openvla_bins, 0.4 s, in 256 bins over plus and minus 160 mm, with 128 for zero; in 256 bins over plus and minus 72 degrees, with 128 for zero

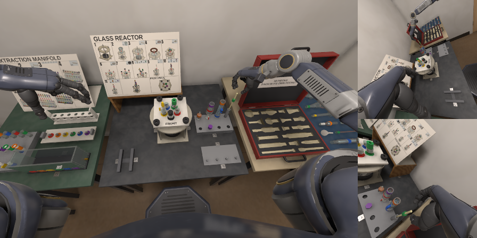R 288 -144 661, 0 53 85, -57 -70 44, 28, tips 15 25 124, 24 68 126, 7 68 125, -10 40 66, -21 40 59. L -322 -34 394, 0 54 84, -86 43 -27, 96, tips 15 11 123, 24 -105 124, 6 -105 125, -10 -40 66, -22 -39 59. Base. Camera 719, 0 -54 -84

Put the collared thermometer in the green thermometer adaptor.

127 142 151 128 128 127 73 128 128 128 128 128 128 128 128 128 128 128 128 128 128 128 128 128 128 128 128 128 255 128 128 128 128 128 128 128 128 128 128 128 128 128 128 128 128 128 128
